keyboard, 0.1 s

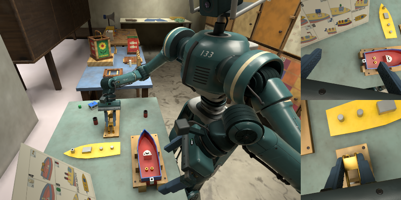R -193 578 657, 6 88 -48, -99 0 -13, 26. L 50 371 263, -61 78 11, 18 0 98, 110. Base. Camera 1441, 1 54 84, 100 -2 0

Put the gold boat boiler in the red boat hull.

R> d7 r15 s8 x25
